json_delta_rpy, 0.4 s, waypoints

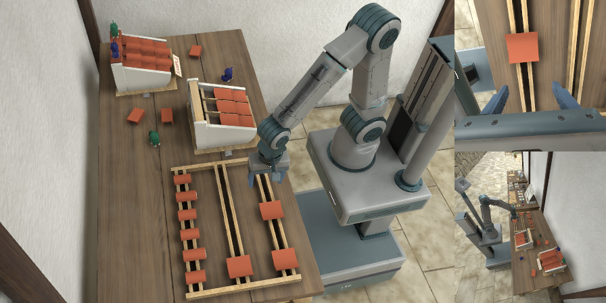R 405 104 90, 2 0 -100, 100 -5 2, 80. Base. Camera 690 795 1169, -14 -60 -79, -97 23 1

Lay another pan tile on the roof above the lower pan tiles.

{"arm": {"position": {"x": -3.1, "y": 69.6, "z": -29.2}, "rotation": {"roll": 0.0, "pitch": 1.4, "yaw": -0.1}}, "base": {"forward": 0.2, "left": 0.0, "turn_left": 0.0}}
